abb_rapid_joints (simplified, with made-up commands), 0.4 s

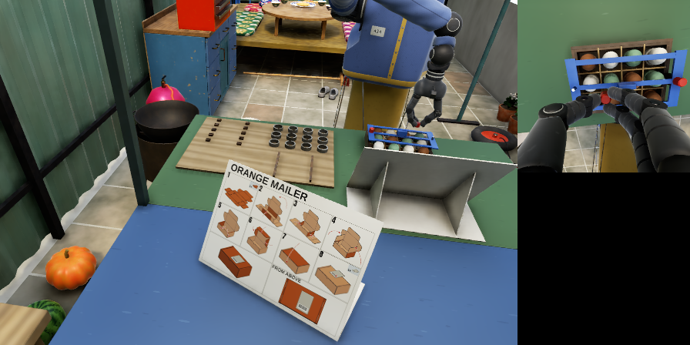R joints 114 -3 -108 108 -65 17 -74, 562 227 974, 0 0 -100, 9 -100 0, 6, tips 0 -16 176, 15 16 178, -15 10 178. Torso joints 667. Base. Camera 1977 147 1604, -75 -32 -59, -42 91 3
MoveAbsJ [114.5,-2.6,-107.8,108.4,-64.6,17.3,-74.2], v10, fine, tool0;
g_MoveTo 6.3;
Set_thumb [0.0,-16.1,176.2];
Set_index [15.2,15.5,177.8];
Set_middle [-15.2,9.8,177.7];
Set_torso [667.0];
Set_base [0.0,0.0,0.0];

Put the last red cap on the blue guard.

MoveAbsJ [114.0,-8.8,-107.3,103.2,-63.8,18.2,-80.9], v200, fine, tool0;
g_MoveTo 0.0;
Set_thumb [0.0,-10.9,174.3];
Set_index [15.2,9.9,175.9];
Set_middle [-15.2,6.3,176.6];
